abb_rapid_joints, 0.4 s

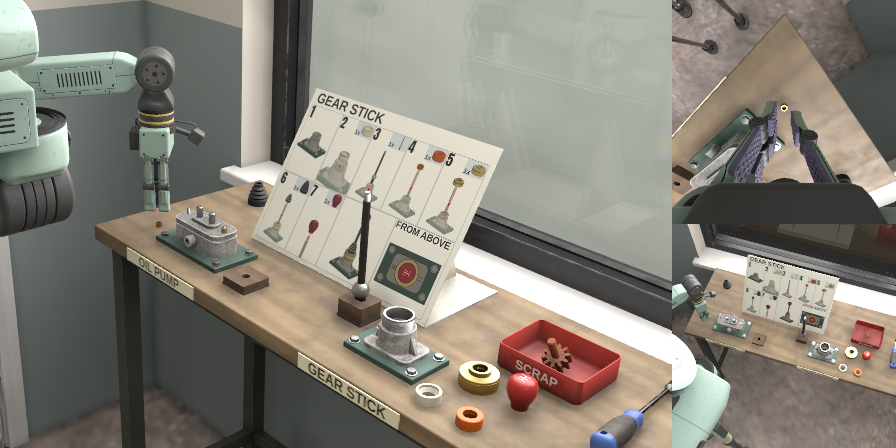R joints -100 97 78 125 78 96 6, 533 233 56, 0 0 -100, 52 85 0, 18. Torso joints 591. Base. Camera -100 -1219 700, 53 75 -40, 82 -56 5
MoveAbsJ [-100.2,96.9,78.3,124.8,77.7,95.9,5.5], vmax, fine, tool0;
g_MoveTo 17.6;
Set_torso [590.8];
Set_base [0.0,0.0,0.0];

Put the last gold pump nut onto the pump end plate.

MoveAbsJ [-100.4,94.7,82.4,125.9,81.7,93.4,4.6], vmax, fine, tool0;
Set_base [0.0,0.1,0.0];
